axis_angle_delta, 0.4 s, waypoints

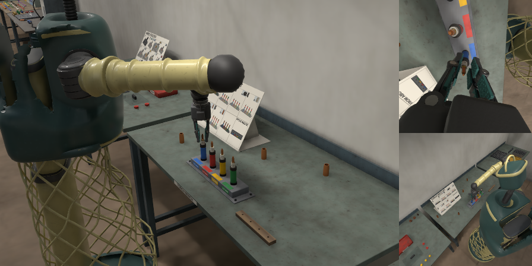R 507 -41 157, 0 0 -100, -98 20 0, 21. Base. Camera 252 -1682 957, 13 89 -43, 98 -17 -5

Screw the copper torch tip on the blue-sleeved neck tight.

position: 0.8 0.2 0.1; rotation: 0.00 0.00 1.00 45.7
base: 0.0 0.0 0.0
